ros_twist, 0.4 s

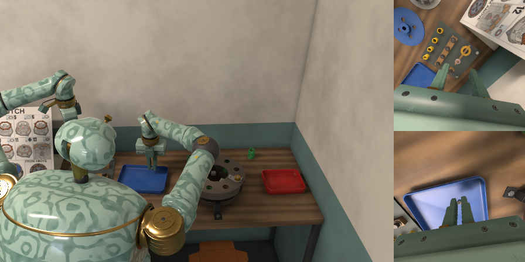R 573 -20 47, -1 0 -100, 20 -98 0, 10. L 502 268 200, 1 0 -100, 73 68 0, 44. Base. Camera -512 -495 991, 81 22 -55, 27 -96 2

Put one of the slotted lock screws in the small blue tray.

right_twist: {linear: {x: 0.000, y: 0.001, z: -0.039}, angular: {x: 0.02, y: 0.00, z: 0.02}}
right_gripper: {position: 0.007}
left_twist: {linear: {x: 0.000, y: 0.000, z: 0.000}, angular: {x: 0.00, y: 0.00, z: 0.00}}
left_gripper: {position: 0.044}
cmd_vel: {linear: {x: 0.000, y: 0.000}, angular: {z: 0.000}}
